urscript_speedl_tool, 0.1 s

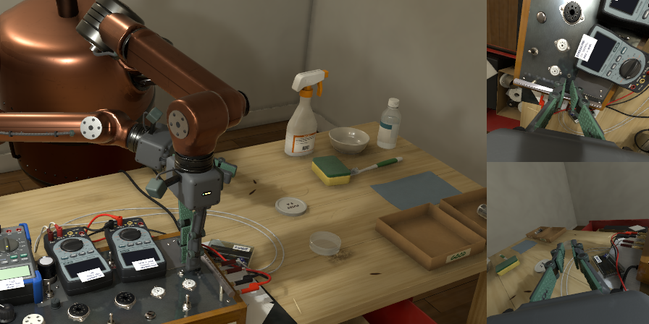R 12 722 1324, 93 17 -31, -32 0 -95, 18. L -40 750 1060, 0 100 0, -51 0 86, 13. Camera 1659, 3 47 88, 100 -7 0

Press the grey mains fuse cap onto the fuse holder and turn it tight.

speedl(in_tool([0.000, 0.000, 0.000, 0.00, 0.00, 0.00]), a=5) # right
rq_move(222) # right
speedl(in_tool([-0.009, -0.001, 0.000, 0.00, 0.00, 0.00]), a=5) # left
rq_move(255) # left
